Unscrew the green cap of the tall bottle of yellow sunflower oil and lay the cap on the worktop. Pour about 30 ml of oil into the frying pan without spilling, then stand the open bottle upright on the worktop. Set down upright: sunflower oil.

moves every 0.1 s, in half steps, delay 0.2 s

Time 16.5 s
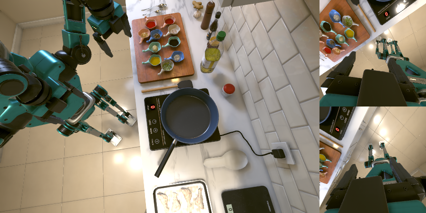C572 R421610285500600500441500420094e372569232 L457604344500600500441500420094e421572405

hold
L505500494496496499500e507506504
L512500484489492497500e522518510
L523500466473482494500e524524516
L538498447457470490500e515526521
L548496439447458491500e509528522
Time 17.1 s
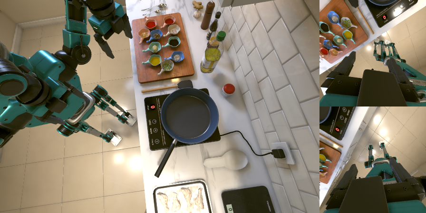C572 R421610285500600500441500420094e372569232 L460604340503599489447493416094e425575407

L556494437441448497500e506532525
L558490443439442506500e504532526
L558488455440438514500e499530523
L557490466442436522500e494528523
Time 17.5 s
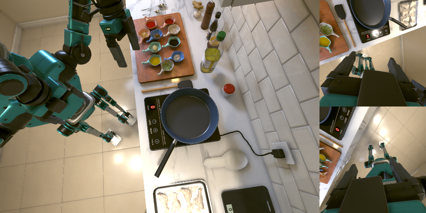C572 R421610285500600500441500420094e372569232 L472603327517587453480456412094e426581412

L556490477444438528500e493522519
L554490486443440534500e490516516
L554492492445442540500
L554494498446444543500
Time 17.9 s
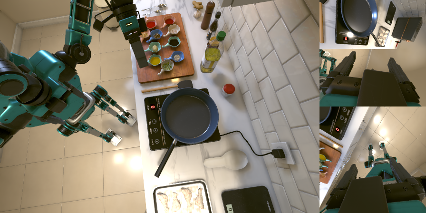C572 R421610285500600500441500420094e372569232 L483601322528568432523427436094e426585415

L551496503445446546500
L550500508445450546500
L552502512446452548500e487494500
L551504516444454550500
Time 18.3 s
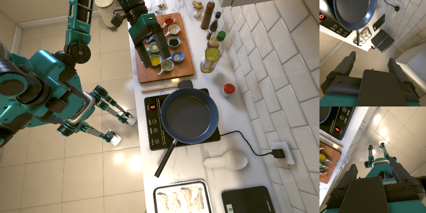C572 R421610285500600500441500420094e372569232 L496600322541545421570429495094e423587417

L549508518444456550500
L549510523443458553500
L547514525443460553500
L548516527440462552500
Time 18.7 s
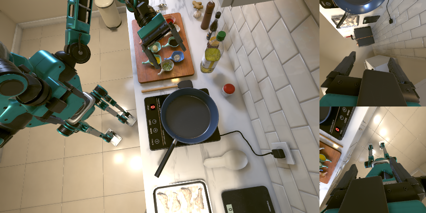C572 R421610285500600500441500420094e372569232 L506601325552531420584463540094e422587417

L547518530440464552500
L543522533438464552500
L542526535438466550500
L540530536435468549500
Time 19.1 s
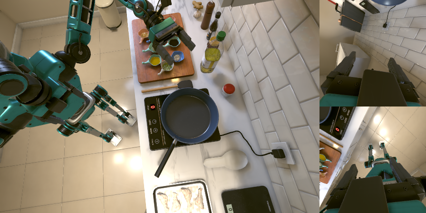C572 R421610285500600500441500420094e372569232 L516605332564518426571523567094e423590419

L541532538435468549500
L539536538435470547500
L535538540432470546500
L532540543430470546500
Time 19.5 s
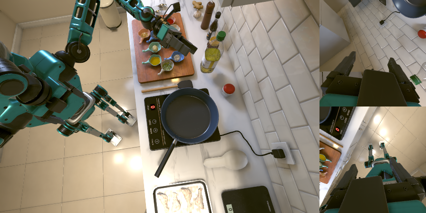C572 R421610285500600500441500420094e372569232 L526613341578509438530581550094e427602423

L530544543430470544500
L527546542429470540500
L525548542428470539500
L524552545428470537500
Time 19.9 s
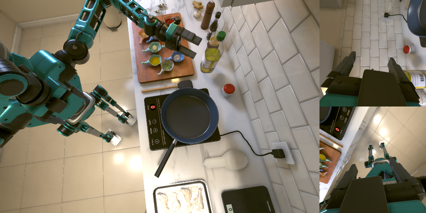C572 R421610285500600500441500420094e372569232 L532621350587507451496600508094e429613425

L520554546425470535500
L516556545424470531500
L512560547423468530500
L510562545423468528500
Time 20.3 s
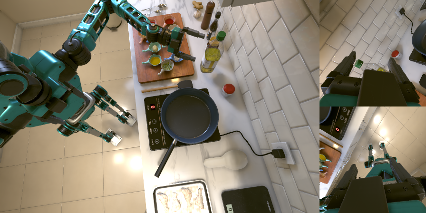C572 R421610285500600500441500420094e372569232 L538634361595508469475578443094e430627426

L506562546422466524500e498534499
L503560543427468520500e498530499
L501554537434470518500e499522498
L499542530450476513500e499518498
